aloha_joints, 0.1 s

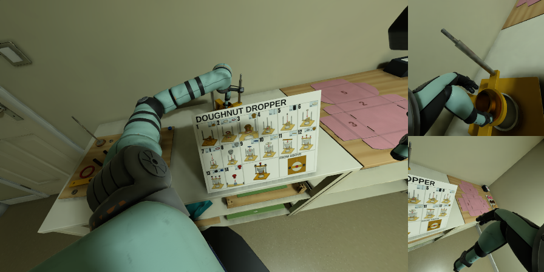R joints 143 48 -86 112 -113 99 -116, 406 10 371, 0 0 -100, 100 0 0, 81, tips 13 -10 103, 18 89 104, 3 90 105. L joints 39 76 -21 94 75 -95 87, 551 497 123, -1 2 -100, -78 -62 0, 58, tips 13 -4 104, 18 -75 106, 4 -74 105. Torso joints 209. Base. Head 52 41. Camera 131 68 530, 34 59 -73, 78 -61 -13
[0.674, 1.320, -0.363, 1.638, 1.313, -1.650, 1.527, 0.72, 0.013, -0.004, 0.104, 0.018, -0.075, 0.106, 0.004, -0.074, 0.105, 2.496, 0.842, -1.506, 1.959, -1.964, 1.733, -2.028, 1.00, 0.013, -0.010, 0.103, 0.018, 0.089, 0.104, 0.003, 0.090, 0.105, 0.209, 0.000, 0.000, 0.000, 0.910, 0.723]

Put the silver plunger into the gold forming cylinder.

[0.688, 1.329, -0.359, 1.642, 1.336, -1.671, 1.531, 0.73, 0.013, -0.004, 0.104, 0.018, -0.075, 0.106, 0.004, -0.075, 0.105, 2.496, 0.841, -1.506, 1.959, -1.964, 1.733, -2.028, 1.00, 0.013, -0.010, 0.103, 0.018, 0.089, 0.104, 0.003, 0.090, 0.105, 0.209, 0.000, 0.000, 0.000, 0.910, 0.723]
